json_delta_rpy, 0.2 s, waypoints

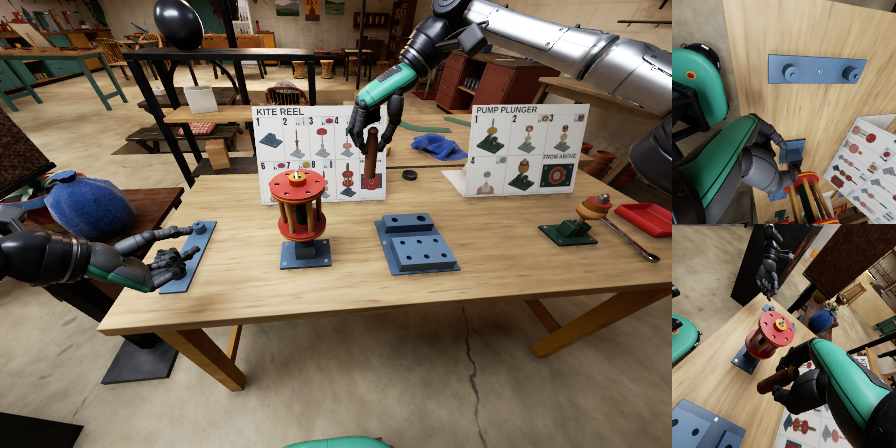R 597 -122 1060, 0 -1 -100, -2 100 -1, 16, tips 16 33 123, 24 66 125, 6 63 125, -11 43 56, -22 42 50. L 479 240 933, 68 -72 -14, 9 -11 99, 18, tips 15 -24 125, 15 -70 126, 6 -43 74, -10 -40 66, -22 -39 59. Base. Head -5 32. Camera 170 -8 1248, 73 -7 -68, -9 -100 2

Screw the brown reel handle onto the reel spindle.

{"right": {"position": {"x": -10.0, "y": 45.1, "z": 31.6}, "rotation": {"roll": 0.1, "pitch": 0.5, "yaw": 8.5}, "grip": 0.01, "thumb": {"thumb_x": 1.5, "thumb_y": 17.2, "thumb_z": -6.1}, "index": {"index_x": -2.3, "index_y": -12.3, "index_z": -4.0}, "middle": {"middle_x": 0.5, "middle_y": -6.9, "middle_z": -3.0}, "ring": {"ring_x": -0.2, "ring_y": 0.0, "ring_z": -0.1}, "little": {"little_x": 0.6, "little_y": -0.4, "little_z": 0.6}}, "left": {"position": {"x": 0.1, "y": 0.0, "z": 0.0}, "thumb": {"thumb_x": 0.0, "thumb_y": -0.6, "thumb_z": -0.1}, "index": {"index_x": 0.2, "index_y": -0.3, "index_z": 0.1}, "middle": {"middle_x": -0.6, "middle_y": -0.3, "middle_z": 0.2}, "ring": {"ring_x": -0.1, "ring_y": -0.3, "ring_z": -0.8}, "little": {"little_x": 0.2, "little_y": 0.0, "little_z": 0.0}}, "head": {"pan": 0.2, "tilt": -0.1}}
